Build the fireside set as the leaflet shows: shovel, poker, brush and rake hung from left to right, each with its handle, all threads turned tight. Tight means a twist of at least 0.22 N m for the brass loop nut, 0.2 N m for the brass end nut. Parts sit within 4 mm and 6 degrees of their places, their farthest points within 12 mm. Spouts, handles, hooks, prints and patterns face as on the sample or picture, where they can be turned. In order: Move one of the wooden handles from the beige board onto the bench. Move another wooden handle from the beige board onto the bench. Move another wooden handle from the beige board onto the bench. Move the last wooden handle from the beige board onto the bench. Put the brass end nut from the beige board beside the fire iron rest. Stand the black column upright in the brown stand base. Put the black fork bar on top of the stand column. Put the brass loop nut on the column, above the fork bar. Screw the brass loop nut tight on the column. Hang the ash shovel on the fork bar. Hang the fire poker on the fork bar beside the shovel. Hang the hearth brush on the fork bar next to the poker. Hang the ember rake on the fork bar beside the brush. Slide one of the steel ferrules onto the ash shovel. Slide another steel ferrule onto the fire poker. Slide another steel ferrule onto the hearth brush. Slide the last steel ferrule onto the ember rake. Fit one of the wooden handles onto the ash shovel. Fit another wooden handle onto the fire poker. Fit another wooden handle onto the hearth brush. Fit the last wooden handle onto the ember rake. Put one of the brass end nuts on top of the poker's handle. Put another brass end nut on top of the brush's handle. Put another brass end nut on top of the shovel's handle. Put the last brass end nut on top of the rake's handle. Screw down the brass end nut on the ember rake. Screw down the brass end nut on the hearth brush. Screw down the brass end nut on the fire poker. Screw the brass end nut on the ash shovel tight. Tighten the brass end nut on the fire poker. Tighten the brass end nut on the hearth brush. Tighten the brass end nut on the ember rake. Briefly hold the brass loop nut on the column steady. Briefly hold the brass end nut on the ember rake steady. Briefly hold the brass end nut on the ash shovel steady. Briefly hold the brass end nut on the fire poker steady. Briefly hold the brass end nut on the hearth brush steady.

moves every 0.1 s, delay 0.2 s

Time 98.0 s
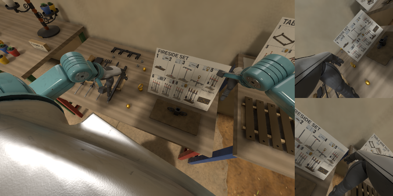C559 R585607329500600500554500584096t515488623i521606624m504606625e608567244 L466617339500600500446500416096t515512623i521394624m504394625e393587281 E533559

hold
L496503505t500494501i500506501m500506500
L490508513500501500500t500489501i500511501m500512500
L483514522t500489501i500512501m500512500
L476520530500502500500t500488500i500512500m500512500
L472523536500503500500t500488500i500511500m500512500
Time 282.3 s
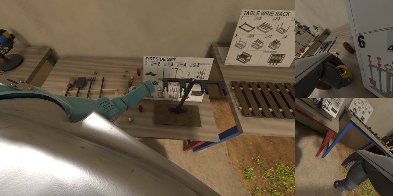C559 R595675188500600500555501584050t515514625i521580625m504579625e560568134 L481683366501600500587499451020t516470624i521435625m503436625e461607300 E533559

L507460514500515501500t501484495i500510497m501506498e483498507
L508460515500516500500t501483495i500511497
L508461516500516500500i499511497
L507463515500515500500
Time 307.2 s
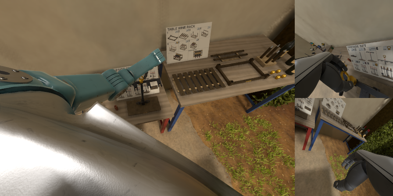C559 R601675198500600500555501584050t515514625i521580625m504579625e565572138 L490655387500600500592500462034t516481624i521433625m504432625e468593321 E533559

L502504498t500498500i500501500
Lt500492499i500506499m500504499
Lt500486497i499511498m500506498
Lt501483495i499512497m500506498
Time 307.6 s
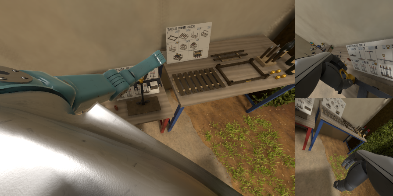C559 R601675198500600500555501584050t515514625i521580625m504579625e565572138 L491656386500600500592500462029t516476625i521430626m504433626e470593320 E533559

Lt500487496i499511497
Lt499497499i500506498m500502499
L502498498t498505502i500502500m500499500
L502489498t498507502i500501500
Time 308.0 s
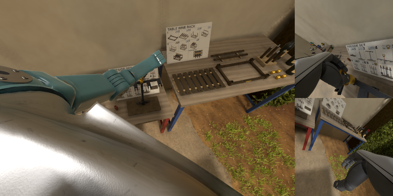C559 R601675197500600499555501584050t515514625i521580625m504579625e565572138 L490656387500600500592500462009t518461621i521437624m504437624e470593320 E533559

L500478498t498507502i499500500m501499500
L493468496500498500500i499500500m501499500
L483464493500496500500t498503501
L470475487500494500500i500498500
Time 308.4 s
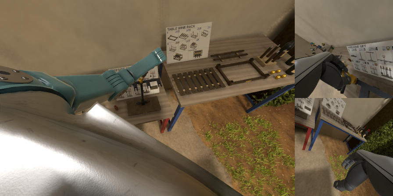C559 R601675198500600500555501584050t515514625i521580625m504579625e565572138 L490650386500600500592500462017t517468623i521437625m504435625e468593320 E533559

L458490482500492500500t499504501i500497501m500499501
L453498480500491500500e472519478
L452499480499490500500e489523467
L452499479499490501500t500501500e499523463
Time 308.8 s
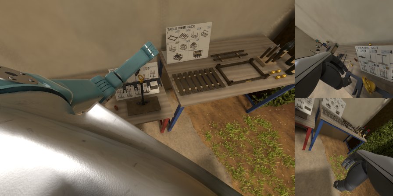C559 R601675198500600500555501584050t515514625i521580625m504579625e565572138 L477642380500600501596500471022t515471624i521434625m504434625e456598317 E533559

L451500478499490501500e498519466
L451499478500490501500e494514471
L451499479500490501500e491510475
L452499479500490501500e488508479
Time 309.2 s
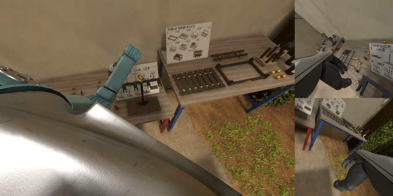C559 R601676198500600500555501584050t515514625i521580625m504579625e565572138 L456641371501600500599499485024t515473624i521433626m504434626e452607304 E533559

L453499479500490501500e486506481
L452499479500490501500e485505483
L452498480500490501500e483503485
L452498480499491500500
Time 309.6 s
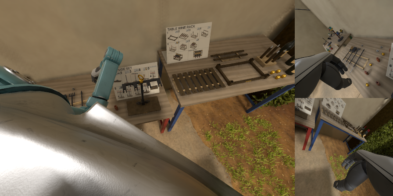C559 R601676198500600500555500584050t515514625i521580625m504579625e565572138 L436641362500600500600500500024t515473624i521433626m504434626e447611294 E533559

L452498479499491500500
L452499479500490501500
L453498480500490501500
L455498481500491500500e492500492
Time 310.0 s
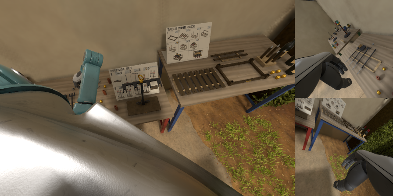C559 R601675198500600500555500584050t515514625i521580625m504579625e565572138 L415640353501600500599499514024t515473624i521433626m504434626e439612287 E533559

L458499482500492500500e495500494
L468499485500493501500
L479499490500495501500
L489500495
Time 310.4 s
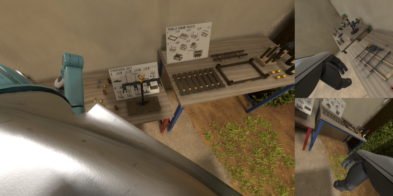C559 R601675198500600500555500584050t515514625i521580625m504579625e565572138 L396639345501600500596499527024t515473624i521433626m504434626e435611283 E533559

L496500499
hold
hold
hold
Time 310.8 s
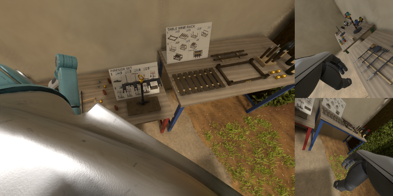C559 R601675198500600500555501584050t515514625i521580625m504579625e565572138 L392639344500600500596500530024t515473624i521433626m504434626e433611282 E533559

B503498501
B509494503
B516490505
B522485507
B527481509
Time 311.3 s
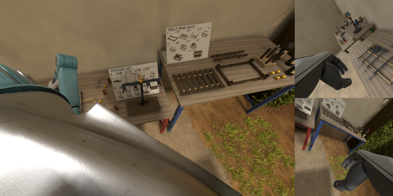C559 R601675198500600500555500584050t515514625i521580625m504579625e566572139 L393639344500600500596500530024t515473624i521433626m504434626e434611283 E533559

B533478511
B538475512
B543471514
B547468515
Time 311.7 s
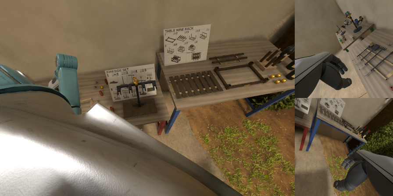C559 R601675198500600500555500584050t515514625i521580625m504579625e565572139 L393639344500600500596500529024t515473624i521433626m504434626e433611283 E533559

B550466516
B553465517
B556463518
B558462519
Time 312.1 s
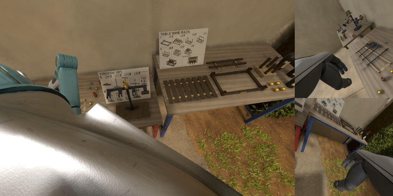C559 R601675198500600500555501584050t515514625i521580625m504579625e565572139 L392639344500600500596500529024t515473624i521433626m504434626e433611282 E533559

B559461519
B559461519
B559461519
B558462519
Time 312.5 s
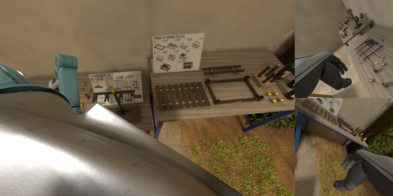C559 R601675198500600499555501584050t515514625i521580625m504579625e565572138 L392639344500600500596500529024t515473624i521433626m504434626e433611282 E533559

B556463518
B553465517
B550467516
B546469515
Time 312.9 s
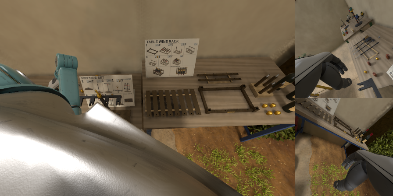C559 R601676198500600499555501584050t515514625i521580625m504579625e565572138 L392639344500600500596500529024t515473624i521433626m504434626e433611282 E533559

B542472514
B538475513
B533478511
B527481509
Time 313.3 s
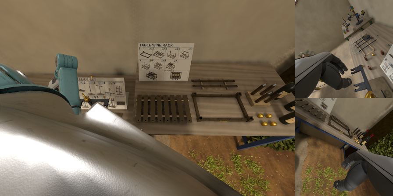C559 R601676198500600499555501584050t515514625i521580625m504579625e564572138 L392639344500600500596500530024t515473624i521433626m504434626e433611282 E533559

B521486507
B515490505
B508494502
hold
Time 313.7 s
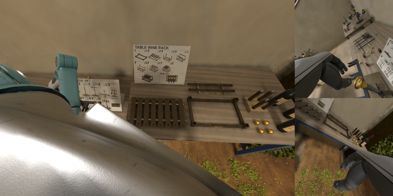C559 R601676198500600499555501584050t515514625i521580625m504579625e564572138 L392639344500600500596500530024t515473624i521433626m504434626e432611282 E533559

hold
hold
hold
hold
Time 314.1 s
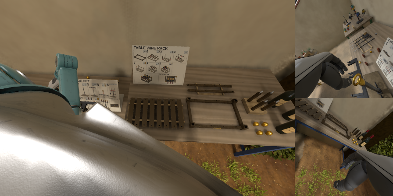C559 R601675198500600500555501584050t515514625i521580625m504579625e565572139 L392639344500600500596500530024t515473624i521433626m504434626e433611282 E533559

hold
hold
L501505500
L502509501
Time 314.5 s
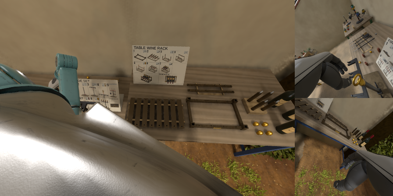C559 R601675198500600500555501584050t515514625i521580625m504579625e565572138 L392639344500600500596500530024t515473624i521433626m504434626e433611282 E533559

L502511501
L501510501500499500500
L500506500
L500502500
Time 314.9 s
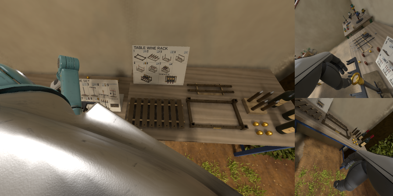C559 R601675198500600500555501584050t515514625i521580625m504579625e565572138 L393642344500600500596500530024t515473624i521433626m504434626e434611282 E533559

hold
hold
L500507500500499500500
L501514500500498500500
L501517501500498500500
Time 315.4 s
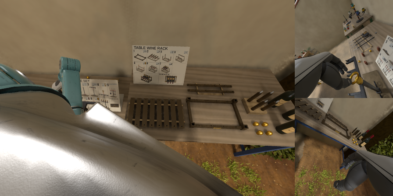C559 R601675198500600500555501584050t515514625i521580625m504579625e565572138 L393643344500600500595500530024t515473624i521433626m504434626e435612282 E533559

L501516501
L500516500
L500515499
L500514500
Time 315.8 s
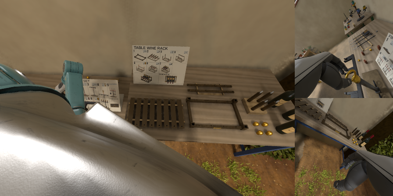C559 R601675198500600500555501584050t515514625i521580625m504579625e565572138 L393650344500600500595500533024t515473624i521433626m504434626e436612282 E533559

L500513500
L500508500
hold
hold
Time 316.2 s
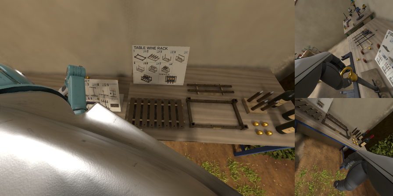C559 R601675198500600500555501584050t515514625i521580625m504579625e565572138 L393656344500600500595500532024t515473624i521433626m504434626e437612282 E533559

hold
hold
L500500500500511500500t500498500i500503500m500502500
L500500500500523500500t501491498i500507498m500504499e486500476
L499500500500528500500t500498500i500504500m500503500e478497469
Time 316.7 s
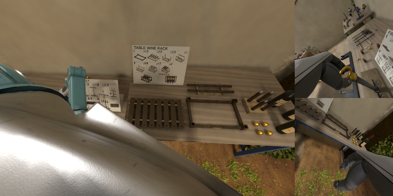C559 R601675198500600500555501584050t515514625i521580625m504579625e565572138 L393657344500600500595500531024t515473624i521433626m504434626e437612281 E533559

L499499500500529500500t500496499i500504499m500502499e470492469
L499500500500529500500t501487496i500509497m500505498
L499500500500528499500t501483495i500511496m500505498e474489472
L499500500500528499500t501488496i500508497
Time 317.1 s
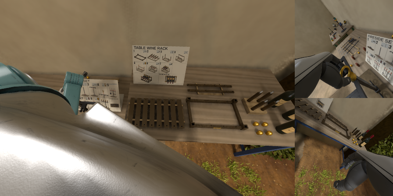C559 R601676198500600500555500584050t515514625i521580625m504579625e565572138 L393657344499600500600501490014t516468624i521439625m504438625e429611270 E533559

L499500500500528500500t500495499i500505499
L500501500501528500500t499503501i500500501e482488478
L499500500501528499500m500500501
L499501500500528499500t498504501
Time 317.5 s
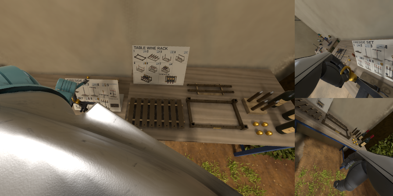C559 R601676198500600500555500584050t515514625i521580625m504579625e565572139 L393657344500600500587500451000t517457621i521445623m504442623e419606260 E533559

L499501500500528500500t498505502i500500501m500499501
L499501500500528500500t498505502i500499500
L499501500500529500500t498506502i500499500
L499501500500529499500t498506502i500499500
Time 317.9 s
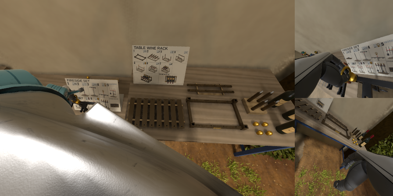C559 R601675198500600500555501584050t515514625i521580625m504579625e565572138 L393656345500600500560500420001t517459621i521444625m504441624e409598253 E533559

L499501500500528499500
L498502500499528500500t498507502i500499500
L499502500499528500500m500499500
L499502500499528499500m500499501e467452530
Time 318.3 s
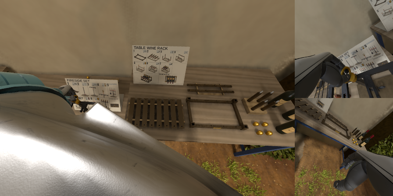C559 R601675198500600500555501584050t515514625i521580625m504579625e565572138 L393656345500600501522501402003t517460622i521443625m504441624e395585252 E533559

L499502499499528499500e472451537
L498502499500524500500i501499501e484469530
L498502500500520501500e495489516
L498502500500519500500
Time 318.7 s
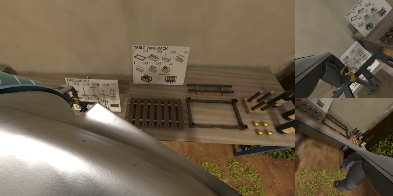C559 R601675198500600500555501584050t515514625i521580625m504579625e565572138 L393656345500600500481500402008t518464623i521441625m504440625e381566263 E533559

L499502501499522500500t497503501e510525495
L500502500499527500500e514533496
L501502500500529500500
L502502500500529499500
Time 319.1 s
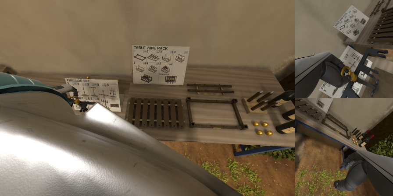C559 R601675198500600500555501584050t515514625i521580625m504579625e565572139 L392656346499600500453500412009t519465623i521441625m504440625e382567266 E533559

L501502499499529499500
L501502499499528500500
L501501499500520500500
hold
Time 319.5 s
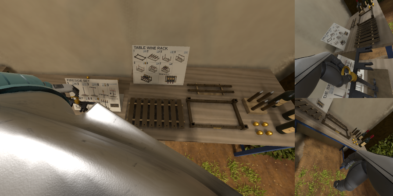C559 R601675198500600500555501584050t515514625i521580625m504579625e565572138 L392656346500600500422500438010t522465624i521440626m504440625e385575271 E533559

hold
hold
L500502498499508500500
L500502498499514500500
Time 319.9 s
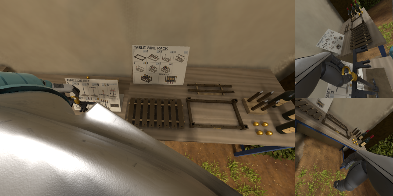C559 R601675198500600500555501584050t515514625i521580625m504579625e565572138 L393656346500600501415501447010t523465624i520440626m504440625e386575275 E533559

L500502498499511500500
hold
hold
L501502497498508500500
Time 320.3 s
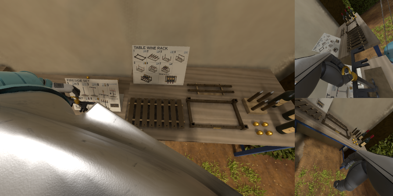C559 R601675197500600499555501584050t515514625i521580625m504579625e565572138 L392656346500600501409500458010t524465624i520440626m504440625e386576278 E533559

L501502497498514500500
L500502498499511500500
hold
hold
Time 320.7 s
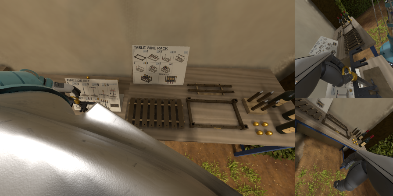C559 R601675197500600499555501584050t515514625i521580625m504579625e565572138 L393656346500600501405500468010t525466624i520440626m504440625e386576281 E533559

L500502497499509500500
L501502497498514500500
L500502497498511500500
hold
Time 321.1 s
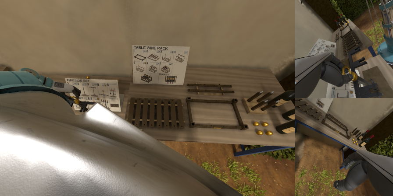C559 R601675198500600500555501584050t515514625i521580625m504579625e565572138 L393656346500600501403500475011t525466624i520440626m504440625e387576283 E533559

L500502496499503500500
hold
Lt493501501i501501500
L500502496498498500500t497500500
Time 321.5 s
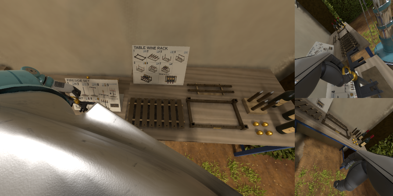C559 R601675198500600499555501584050t515514625i521580625m504579625e565572138 L393656346500600501402500480011t526466624i520440626m504440625e387576285 E533559

L500502496499493499500t500501500i500499500m500499500
L500502496499488499500t500502500i500498500m500498500
L500502497499485500500t500503500i500497500m500497500e497498486
L500501498499483500500t500503500i500497500m500497500
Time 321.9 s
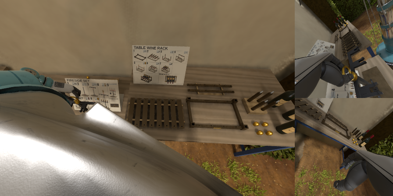C559 R601675197500600499555501584050t515514625i521580625m504579625e565572138 L393656346500600501404500473011t526466624i520439626m504440625e387576284 E533559

L500500498499482500500t500503500i500495500m500496500
L500496499500483500500i500495500
L501488500500485500500t500501500i500496500
L504473500t495503500i501496500m500497500e493489482
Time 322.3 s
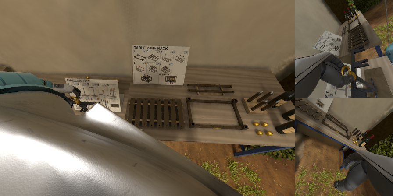C559 R601676198500600500555500584050t515514625i521580625m504579625e565572138 L393656345500600500413500450019t526470624i520435626m504435625e386576277 E533559

L510461500501500500500t492504501i501498500m500497500e496494482
L526469501503509500500t492504501e504508486
L542484502504515501500t494502500e509516494
L550493504505517502500
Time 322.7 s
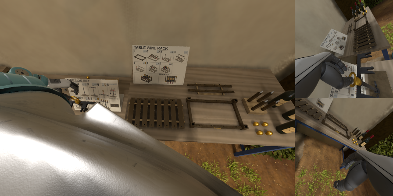C559 R601675198500600500555500584050t515514625i521580625m504579625e565572138 L396644346499600501417500444026t520473624i520431626m504432625e384572269 E533559

L552496504505518502500
L552497503505518501500
L551496503505517501500
L549496502505517501500
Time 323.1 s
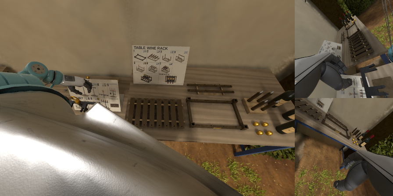C559 R601675198500600499555501584050t515514625i521580625m504579625e565572138 L417641347498600509406501466028t516474624i521431626m504432625e386577269 E533559

L546497502505516501500t499501500
L536498502504512501500
L524498501502508501500
L512499500501504500500
